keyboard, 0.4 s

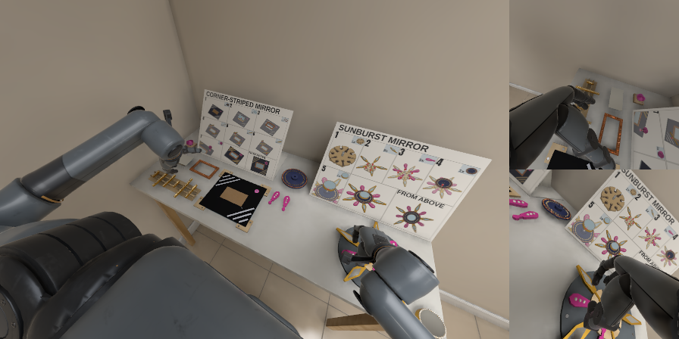R 311 559 181, 5 100 1, 39 -3 92, 17, tips 16 22 108, 26 66 109, 6 44 65, -13 42 58. L -255 448 469, 32 71 63, 89 -45 6, 96, tips 17 13 122, 29 -106 123, 6 -107 125, -18 -107 121. Base. Camera 612, 0 74 67, 100 0 0

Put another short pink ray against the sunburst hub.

R> a34 r27 w36 i16 q14 l3 z3 thumb 0 2 0 middle 0 0 5 ring 0 -1 4
